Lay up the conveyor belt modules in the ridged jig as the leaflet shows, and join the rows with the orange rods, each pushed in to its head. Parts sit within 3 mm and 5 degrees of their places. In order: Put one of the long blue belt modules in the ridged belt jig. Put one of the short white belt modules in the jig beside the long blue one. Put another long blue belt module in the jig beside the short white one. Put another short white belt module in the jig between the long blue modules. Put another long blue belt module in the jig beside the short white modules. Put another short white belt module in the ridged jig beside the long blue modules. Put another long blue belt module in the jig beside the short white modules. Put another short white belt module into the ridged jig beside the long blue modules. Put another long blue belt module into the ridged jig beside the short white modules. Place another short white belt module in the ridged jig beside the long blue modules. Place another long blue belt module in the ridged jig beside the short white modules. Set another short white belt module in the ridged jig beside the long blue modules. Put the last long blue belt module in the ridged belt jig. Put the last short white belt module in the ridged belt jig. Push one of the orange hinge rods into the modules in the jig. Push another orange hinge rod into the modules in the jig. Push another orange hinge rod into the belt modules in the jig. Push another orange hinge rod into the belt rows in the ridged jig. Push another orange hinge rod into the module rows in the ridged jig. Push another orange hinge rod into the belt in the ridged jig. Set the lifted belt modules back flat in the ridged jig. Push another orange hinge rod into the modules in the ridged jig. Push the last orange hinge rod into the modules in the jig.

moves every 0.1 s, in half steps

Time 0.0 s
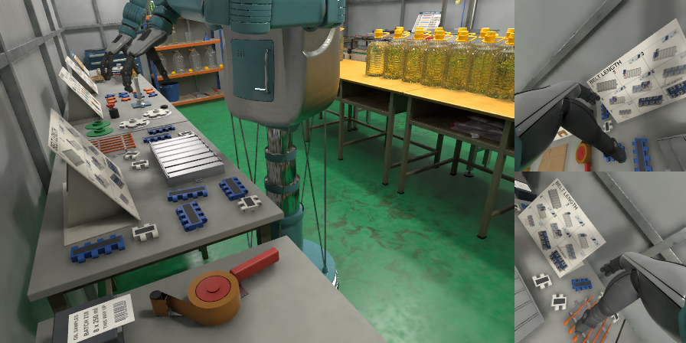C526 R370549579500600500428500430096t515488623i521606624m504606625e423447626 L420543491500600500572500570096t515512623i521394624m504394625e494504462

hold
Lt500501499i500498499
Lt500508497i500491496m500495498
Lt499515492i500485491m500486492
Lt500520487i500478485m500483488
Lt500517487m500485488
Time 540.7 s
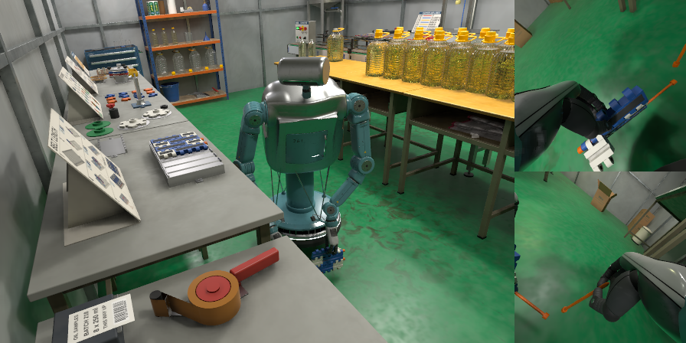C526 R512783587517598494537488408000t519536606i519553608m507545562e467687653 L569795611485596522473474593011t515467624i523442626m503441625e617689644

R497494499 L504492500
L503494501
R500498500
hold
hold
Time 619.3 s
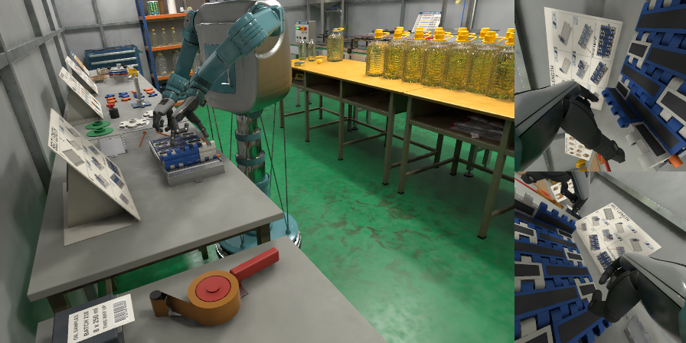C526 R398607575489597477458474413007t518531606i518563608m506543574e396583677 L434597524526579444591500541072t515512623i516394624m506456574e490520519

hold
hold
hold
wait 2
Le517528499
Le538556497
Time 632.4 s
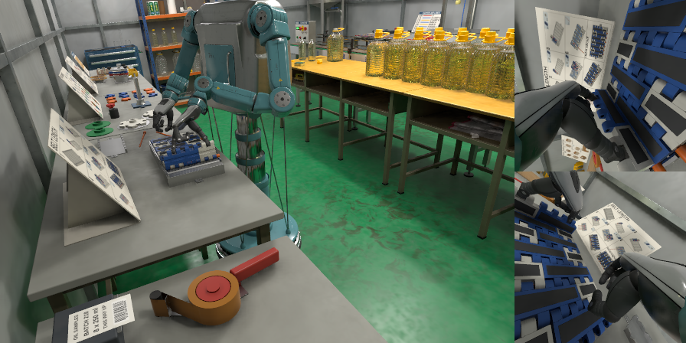C526 R398607575489597477458474413007t518531606i518563608m506543574e396583677 L433605525525579444591500541071t516511622i515394623m506456574e514581554

Lt499486504i500510503
Lt499482503i500516504m500500498
Lt501477503i501522505m500500497
Lt502477503i501523505m500500497
Lm500500497
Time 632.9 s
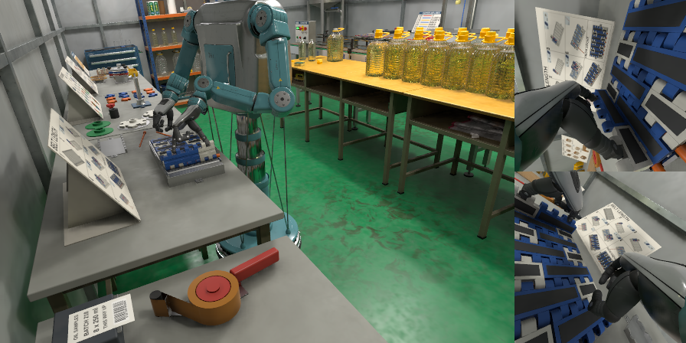C526 R398607575489597477458474413007t518531606i518563608m506543574e396583677 L433605525525579444591500541068t514508623i515395624m506456571e514581554

Lt503478502m500500497
Li500522504m500500497
Lm500500497
Lm500500497
Lm501500497
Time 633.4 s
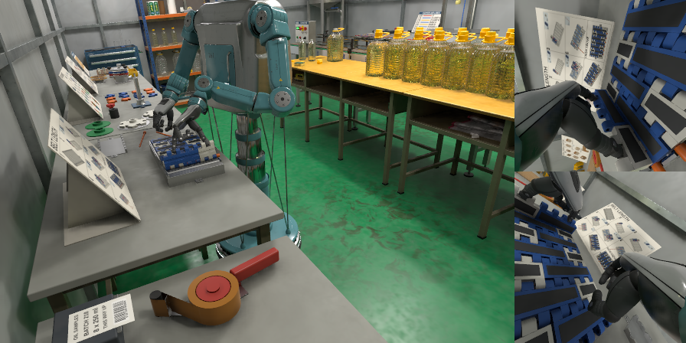C526 R398607575489597477458474413007t518531606i518563608m506543574e396583677 L434605525525579444591500541067t515507624i515394623m506456566e514581554

Lt503479502m501500497
Lm500500497
Lm500499498
hold
hold
hold
hold
hold
Li500523505
hold
hold
Lt503479502
hold
hold
hold
hold
hold
Li501524505
hold
hold
Li500524505
hold
Lt503480502
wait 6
Li500525505
hold
hold
Li501525505
hold
hold
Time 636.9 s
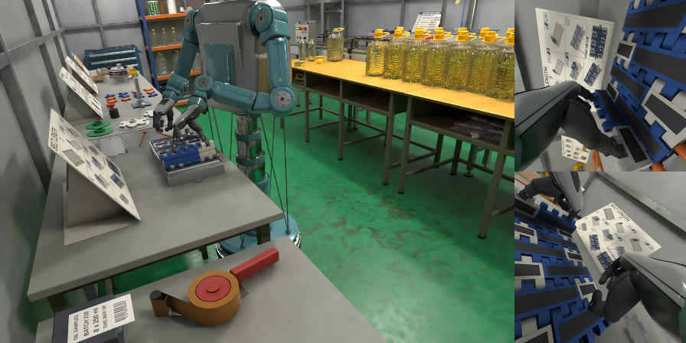C526 R398607575489597477458474413007t518531606i518563608m506543574e396583677 L434604525525579444591500541068t515508624i515394624m507455563e514581554

Lt502480502
hold
hold
hold
hold
hold
hold
hold
hold
hold
hold
hold
hold
hold
Li500526505
hold
hold
hold
hold
hold
Li501526505
hold
hold
Lt503481502
hold
hold
hold
hold
hold
hold
hold
hold
Lt502481502
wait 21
L501502497501500502500
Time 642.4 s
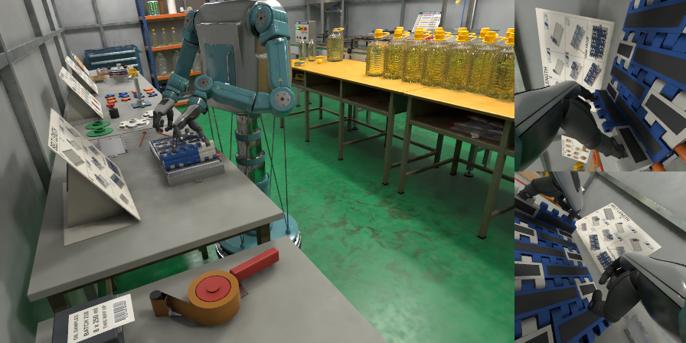C526 R398607575489597477458474413007t518531606i518563608m506543574e396583677 L434604525525579445591500541068t516508624i515395624m507455563e514581554

L500502496503500503500
L501500493508500503500
L504498489513500505500
L505498487517498510500t501481502
L506500484523498512500
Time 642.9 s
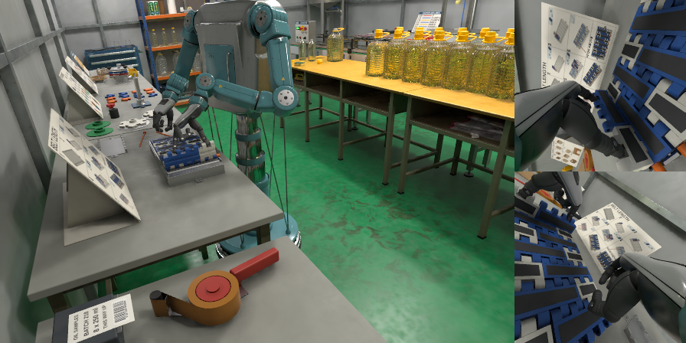C526 R398607575489597477458474413007t518531606i518563608m506543574e396583677 L434604524521586454591500541068t516508624i515395624m507455563e516580553

L507500482528500514500
L508502479532500514500
L509504476535500515500
L509504476536500517500
L510506478536500517500i501526505
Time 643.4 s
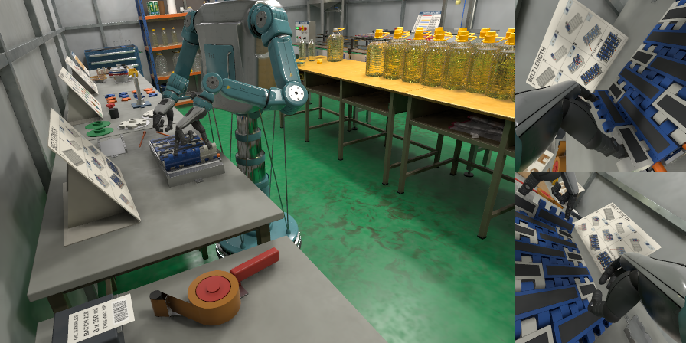C526 R398607575489597477458474413007t518531606i518563608m506543574e396583677 L436605519508598483591500541068t516508624i514395624m507455563e523576549

L510508478536500517500
L508510479536498517500
L508512479538498516500
L506512480538500516500
L506514480535500515500t500480502
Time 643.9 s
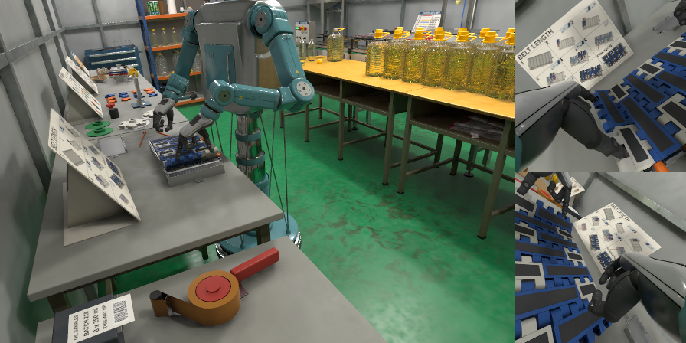C526 R398607575489597477458474413007t518531606i518563608m506543574e396583677 L438607515492598516591501541068t516508624i515396624m507455563e528574547

L507516482535500515500
L506516484538500516500
L504518485538500516500
L504518485535500515500
L503520488535500515500
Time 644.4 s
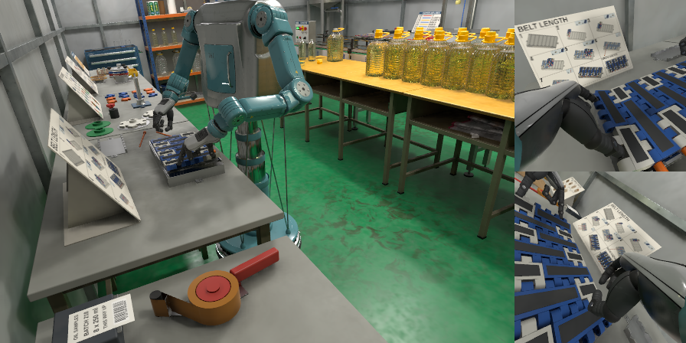C526 R398607575489597477458474413007t518531606i518563608m506543574e396583677 L440611512478585547591501541068t516508624i515396624m507455563e526573546

L503522488535500515500
L504522489535502515500
L503522492534502513500
L501518493531500511500
L500516496526500509500
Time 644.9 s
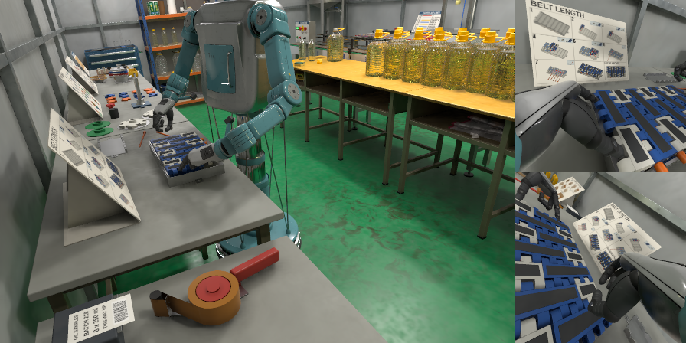C526 R398607575489597477458474413007t518531606i518563608m506543574e396583677 L440615510468564570591501541068t516508624i515396624m507455563e517573544

L501514497518500507500
L499512498516500506500
L500510500510500502500i500525504
L500506500506502499500
L500506500504502498500
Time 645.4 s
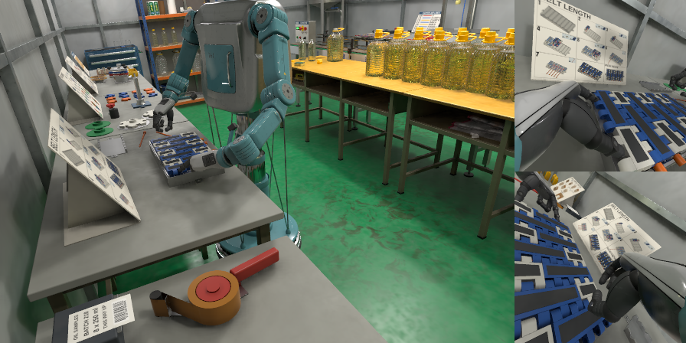C526 R398607575489597477458474413007t518531606i518563608m506543574e396583677 L440616510465554577591501541068t516508624i516396624m507455563e511572542

hold
hold
hold
hold
hold
hold
hold
hold
Lt500480502
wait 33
L500500500500500500500
hold
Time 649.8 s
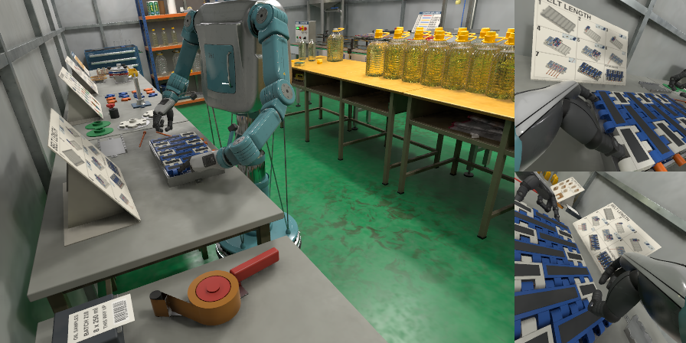C526 R398607575489597477458474413007t518531606i518563608m506543574e396583677 L440616510464553577591502541068t517508624i516396624m507455563e510572542

hold
hold
hold
L500500500500500500500
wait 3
Lt500487502i500516503
Lt500497501i500504501
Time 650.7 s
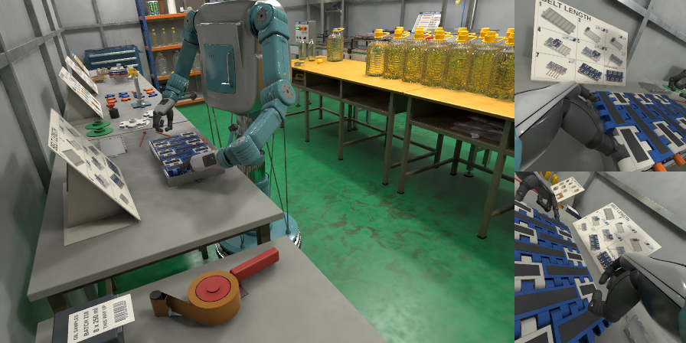C526 R398607575489597477458474413007t518531606i518563608m506543574e396583677 L440616510464553577591502541068t517508624i516396624m507455563e511572542

Lt500501500i500499500
Lt500501500i500499500
Lt500501500i500498500
Lt500501500i500499500
Lt500503499i500498499m500501503
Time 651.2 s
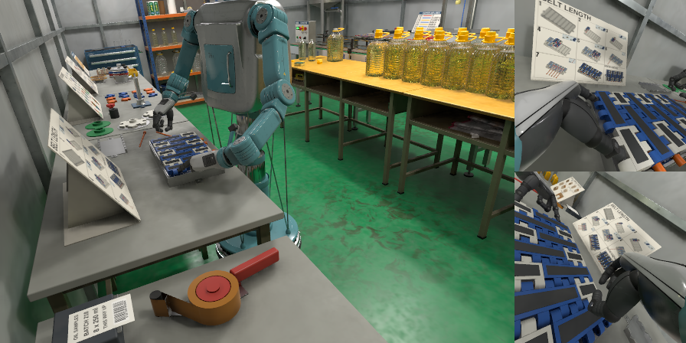C526 R398607575489597477458474413007t518531606i518563608m506543574e396583677 L440616510464553577591502541073t517512623i516394624m507455563e511572542

Lt499502500i500499500m500500506
Lt499501500m500500506
Lt499500500i500501500m500500506
Lt499499500m500501505
Lt498499500i499500500m500501504
